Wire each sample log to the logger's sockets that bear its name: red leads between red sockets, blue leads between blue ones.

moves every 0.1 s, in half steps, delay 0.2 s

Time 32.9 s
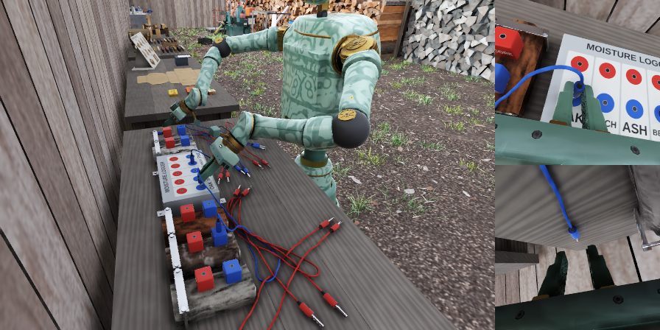C531 R404634560424564507491500400028e468555609 L463622433431568476466499594012e560570408

L502538499e495508504
L502542499
L502538499
L502532499
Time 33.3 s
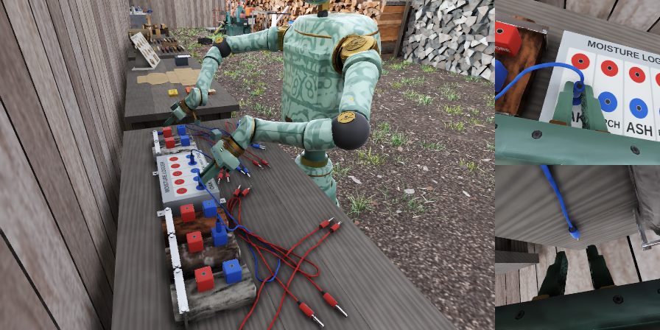C531 R404634560424564507491500400028e468555609 L463626433430567475466499594012e560572408

hold
hold
hold
R478516500 L502520499
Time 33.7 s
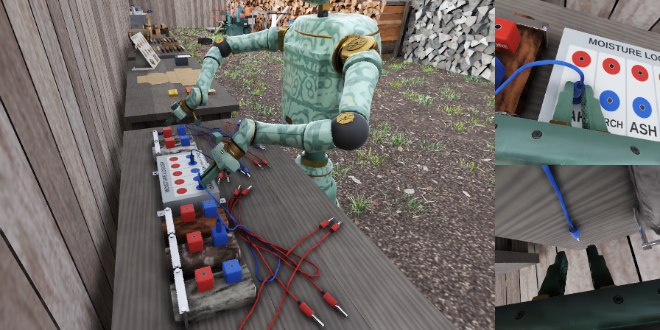C531 R404634560423564507491500400028e468555609 L463627433429566475466499594012e560572408

R460532503500498500496 L502508499
R457540505 L500506500
R466536506500498500500
R479532502
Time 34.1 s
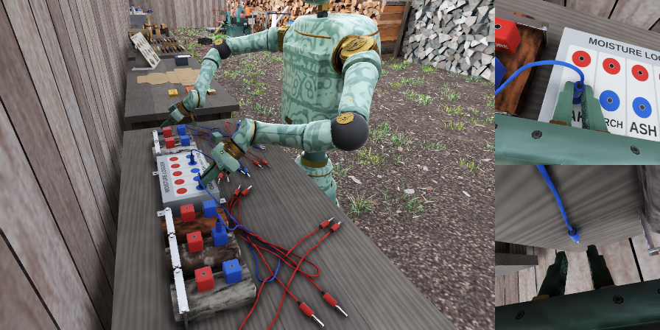C531 R398638560423564507491500400024e468559606 L463627433430567476466499594012e560572408

R491528499
R498516501
hold
hold
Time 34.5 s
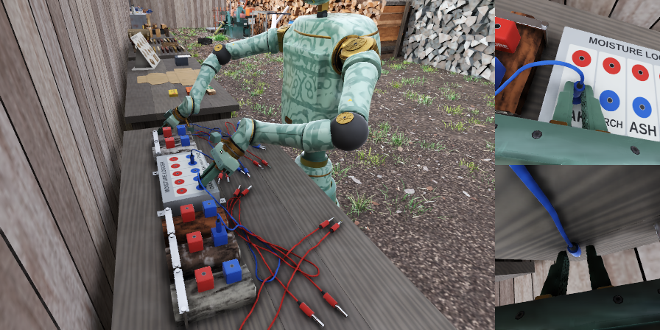C531 R395645561424564506492500400024e469563603 L463627433430568476466499594012e560572408

R499500498500500500494 L502506499501500497516
hold
hold
hold
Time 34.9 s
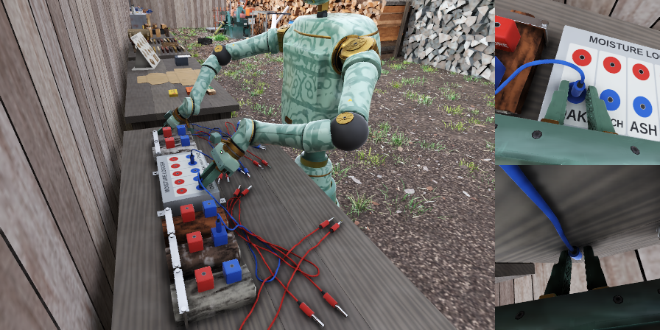C531 R394645561423564506492500400018e469563603 L463628433431568476466499594028e560572408

hold
hold
R500500500500500500482
hold
hold
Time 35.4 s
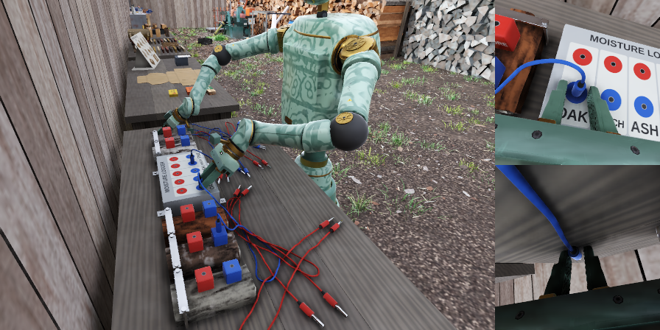C531 R394645561423564506492500400018e469563603 L463627433431569476466499594028e559572408

hold
hold
hold
R503484501e496482502 L510488504
R504464498499502498500 L525474507
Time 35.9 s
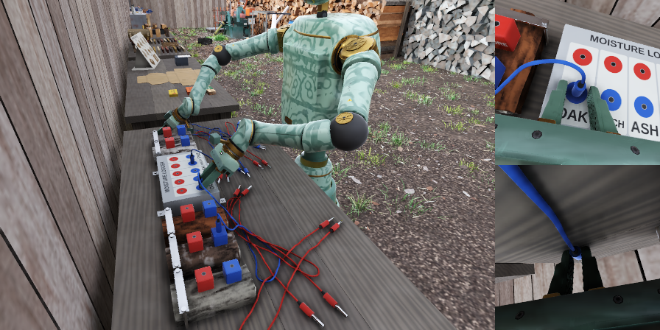C531 R394645561423564506492500400012e469563602 L463627433431569476466499594028e559572408

R506436493499510492500 L541452509502500495500
R508418488498520484500 L552438507505500485500
R512412482494532474500 L554430491509500475500
R517418478491540467500 L554430473512500465500
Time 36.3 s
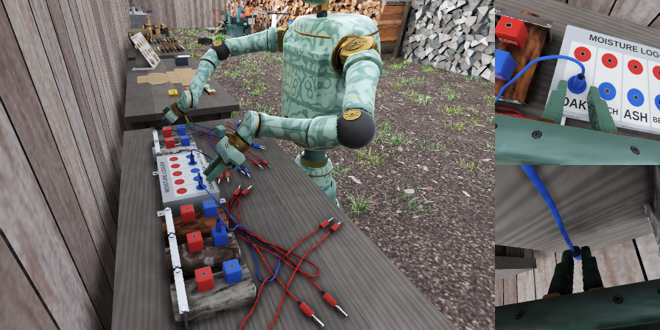C531 R395633559428568511485500401012e467554604 L470619435434572477466499594028e564567405

R521426472487544464500 L554432458514500460500
R526432468486546465500 L552436448517500456500
R529438466481548465500 L549442445517500452500
R530444468479546465500 L544450449515500453500
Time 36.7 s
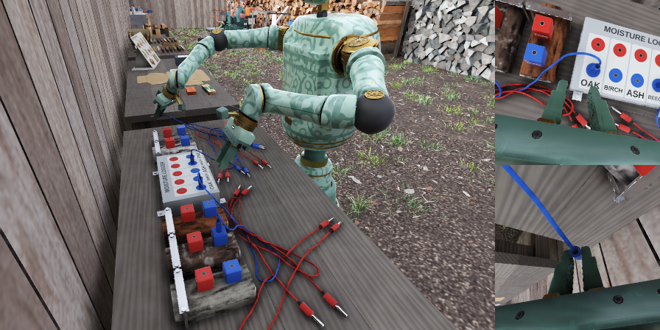C531 R399617554451584523456499410012e465544597 L482605427456588484466500594028e569554401

R530452468476546469500 L530464464514500462500
R531456470475546471500 L518478480510500472500
R533462471472546475500e501480480 L507490491505500485500
R534466473469546476500
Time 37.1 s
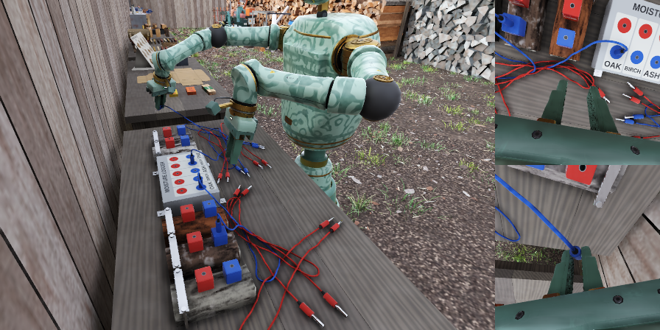C531 R405607547479596520429499430012e465540589 L488597419481598494467499594028e567548401

R535472475467546479500
R535478479466544481500
R535486479465544484500
R535490481462546487500
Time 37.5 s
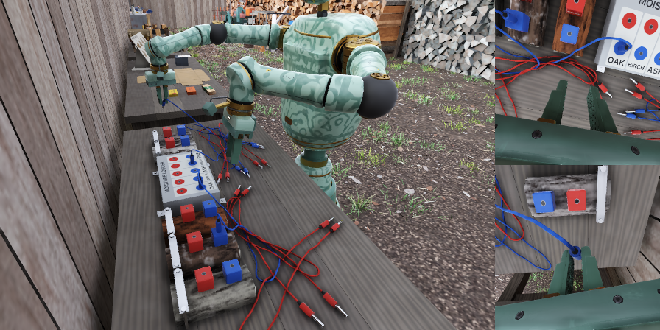C531 R412601542498600501410499457012e465537591 L488597418484598494467500594028e566548401

R534494484461546490500
R533498486460546493500e512502582 L503498501
R532504489462544496500 Le502496499
R533510491461544501500
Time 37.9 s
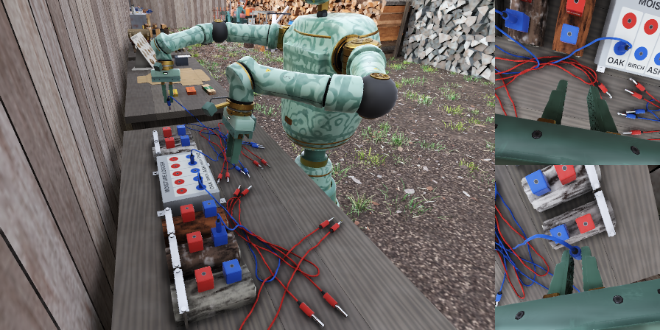C531 R419599538502597474401499490012e467537606 L488597419484598494466500594028e566548401

R530514494462546503500
R526522496462546507500
R522532495467540509500
R521540493473532507500
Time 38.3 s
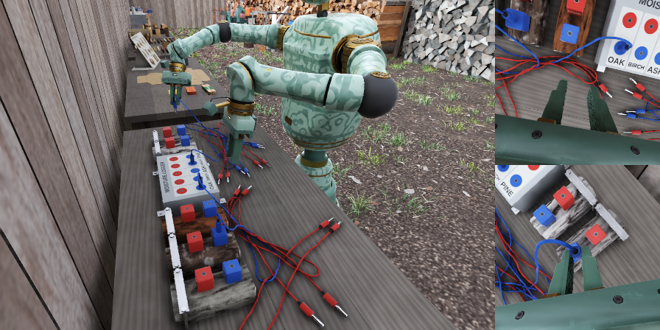C531 R426602537487586451403499524012e472540623 L489597419484598494466500594028e567547401

R515540494483518505500
R508536494493508503500
R502520499498502501500
R500506500
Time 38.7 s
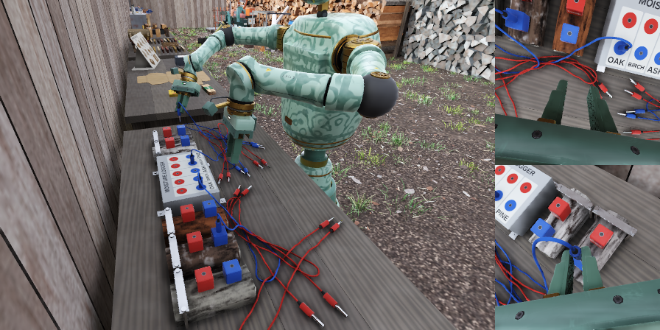C531 R429611535476578443408500539012e475545628 L488597419484598494466500594028e566547401

hold
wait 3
L500500500
L502502499
hold
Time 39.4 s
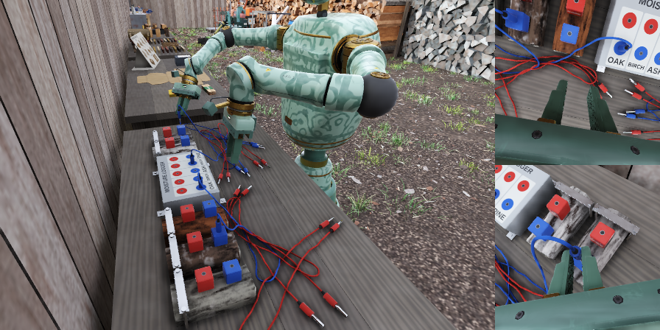C531 R429611535476578443408500539012e475546628 L488597418484598494466500594028e566547401

hold
hold
R501506502
R501512502
R501518502
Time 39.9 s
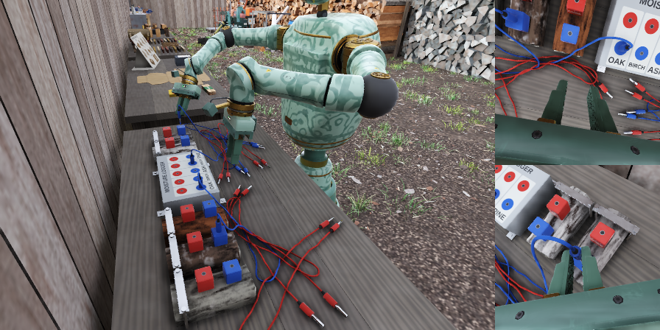C531 R429612535476578443408500539012e475546628 L488597418484598494466500594028e567547401

R501518502 L500498500
R501520502
R500518500
R500512500
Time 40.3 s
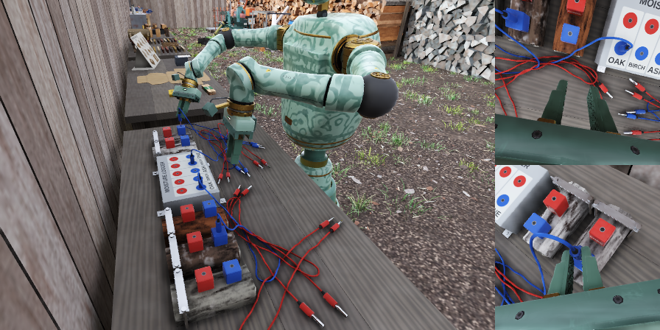C531 R429616536476578443408500539012e475548627 L488597418484598494466500594028e567547401

hold
hold
R502514499
R502524499
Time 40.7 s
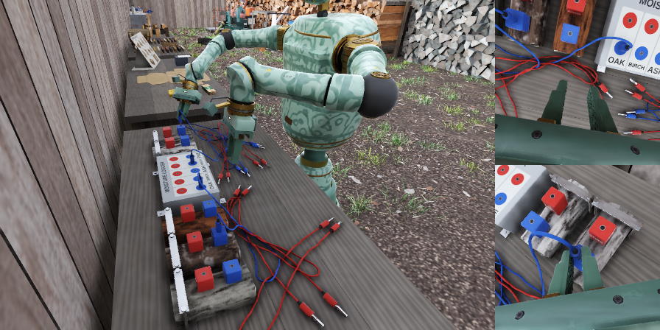C531 R429617536476578442408500539012e475549627 L488597418484598494466500594028e567547401

R500532500
R500536500
R502544499
R502548499
